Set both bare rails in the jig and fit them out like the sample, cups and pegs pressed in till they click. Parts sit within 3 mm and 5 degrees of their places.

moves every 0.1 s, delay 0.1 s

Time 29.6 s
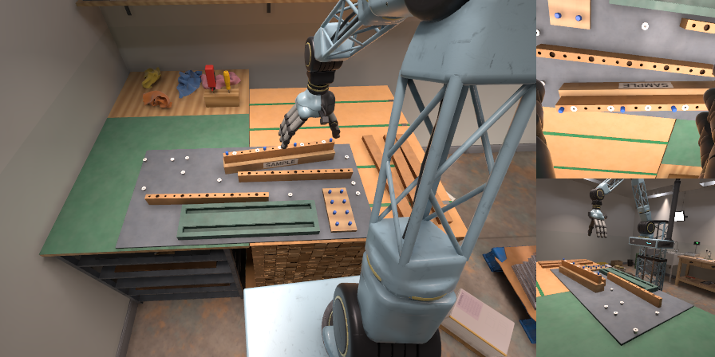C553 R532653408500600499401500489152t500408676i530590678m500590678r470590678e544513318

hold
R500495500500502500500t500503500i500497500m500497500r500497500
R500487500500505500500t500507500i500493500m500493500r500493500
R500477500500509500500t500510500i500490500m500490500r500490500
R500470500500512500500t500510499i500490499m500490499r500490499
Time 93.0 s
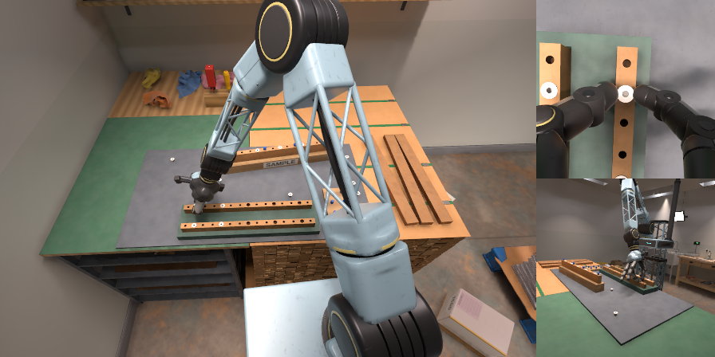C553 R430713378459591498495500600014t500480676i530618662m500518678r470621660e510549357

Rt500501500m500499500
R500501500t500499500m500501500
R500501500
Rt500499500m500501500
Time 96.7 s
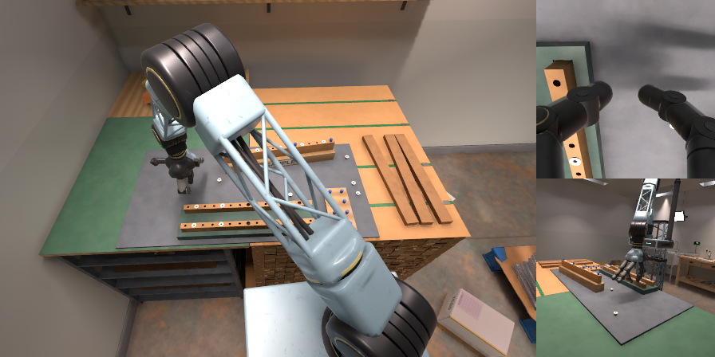C553 R416709405497600499506501600024t500475676i530625657m500523678r470623659e468560340

R474508543501507502500
R473508542501507503500
R473509542501507503500
R473509542501506503500
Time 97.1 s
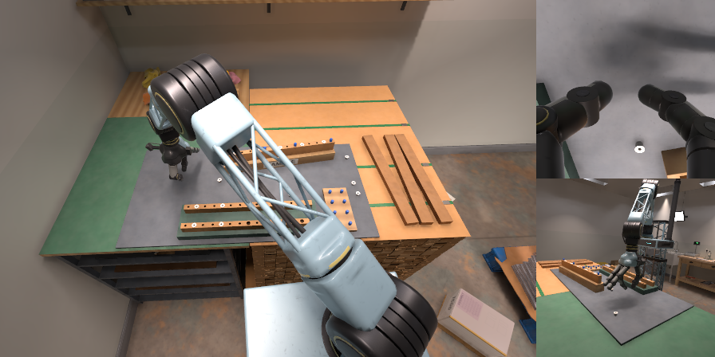C553 R404713423495600500516501599024t500475676i530625657m500523678r470623659e464577347

R474509541501506503500
R476509539501506503500
R478510536501506503500
R480509531501505502500
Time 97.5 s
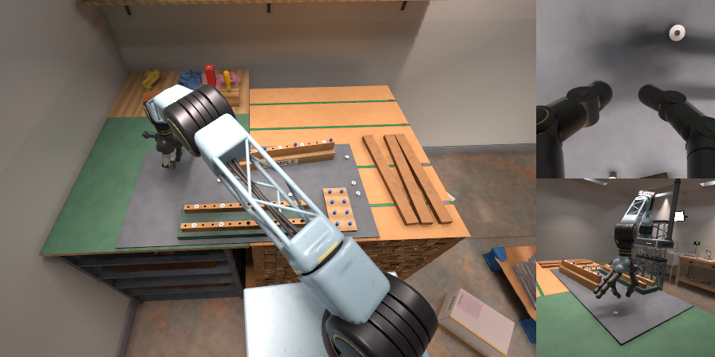C553 R395716437492600501523501597024t500475676i530625657m500523678r470623659e462599355

R483509528501504502500
R486509523502504502500
R490509517501503502500
R493507510501502502500
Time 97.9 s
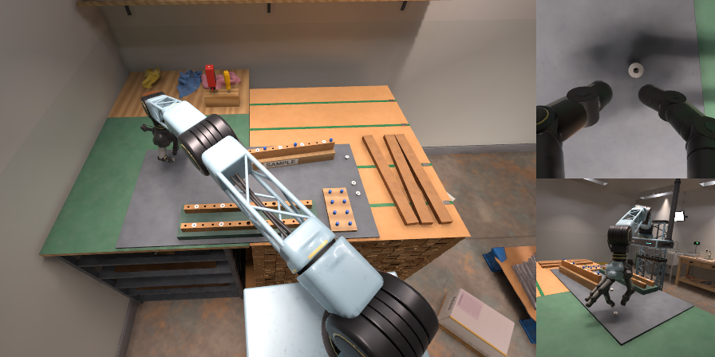C553 R387720449491600502529500596024t500475676i530625657m500523678r470623659e462620359

R497504505
hold
hold
R501500500500500500500
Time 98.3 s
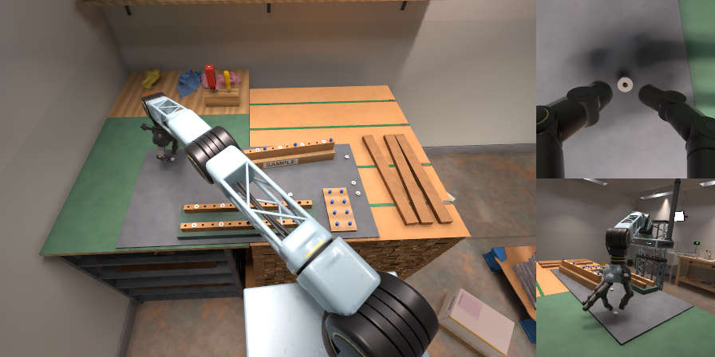C553 R386721450490599503530500595024t500475676i530625657m500523678r470623659e463624360

hold
hold
R500506500
R500512500
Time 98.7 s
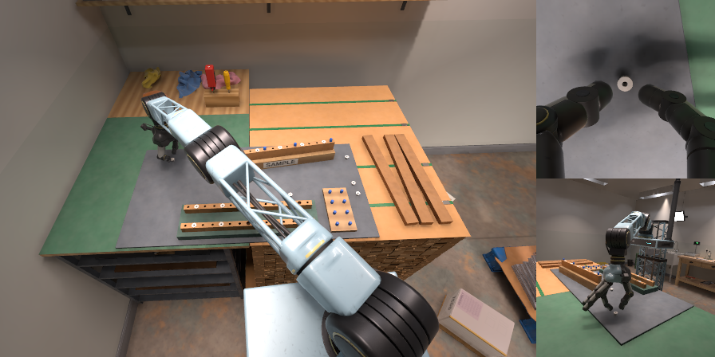C553 R386723450490599503530500595024t500475676i530625657m500523678r470623659e462625360

R500515499
R500510500t500502500m500498500r500502498
R501507500t500505500m500495500
R501504500m500495500
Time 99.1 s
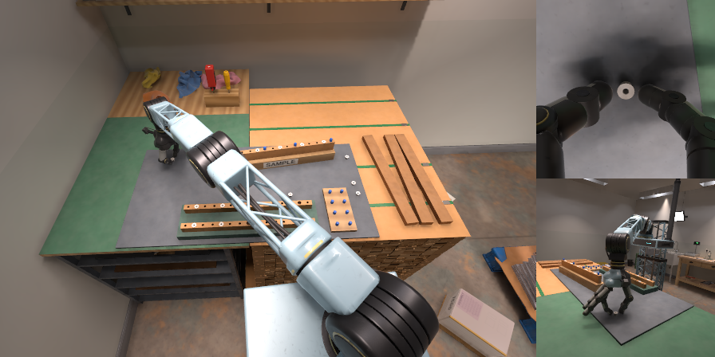C553 R386727450490599503530500595021t500476676i530625657m500521678r470622659e463629360

R500502500t500505500m500495500
Rt500505500m500495500
Rt500505500m500495500
Rt500501500i500499501m500497499r500502498
R501500500t500501499i500496503r500501499
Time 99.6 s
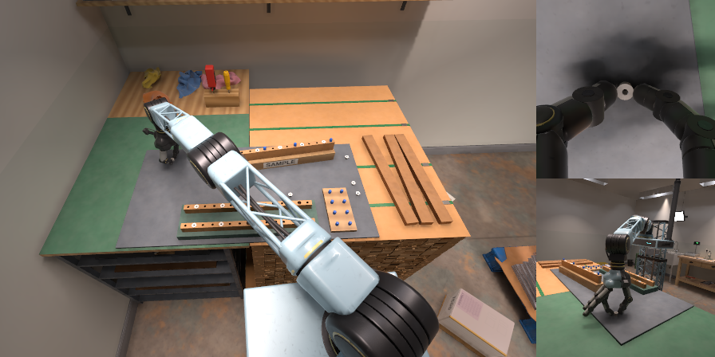C553 R386727450490599503530500595014t500480676i530625657m500517679r470622660e463629360

R502493499i500495504r500500499
R503483498500499500500i500495504m500498499r500500499
R508477494500498500500
R513477490500498500500
